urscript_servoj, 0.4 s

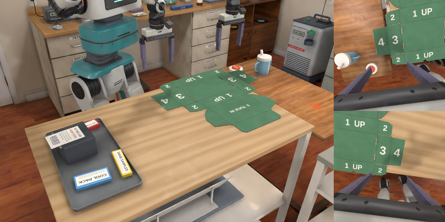R joints 129 -2 -130 111 125 -46 105, 340 2 144, 0 0 -100, -38 -93 0, 128. L joints 78 60 -76 85 84 -93 2, 500 392 144, 0 0 -100, -38 -92 0, 128. Torso joints 374. Base. Camera 1142 -991 695, -51 67 -54, 80 60 -1
servoj([2.2575, -0.0286, -2.2611, 1.9375, 2.1818, -0.7952, 1.8410]) # right
rq_move(0) # right
servoj([1.3600, 1.0441, -1.3208, 1.4883, 1.4648, -1.6306, 0.0371]) # left
rq_move(0) # left
set_torso([0.374])
set_base([0.000, 0.000, 0.0000])

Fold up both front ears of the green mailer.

servoj([2.1955, -0.0808, -2.3197, 1.9294, 2.1129, -0.7153, 1.8921]) # right
rq_move(80) # right
servoj([1.2934, 1.0389, -1.3338, 1.4799, 1.4360, -1.5552, 0.0349]) # left
rq_move(80) # left
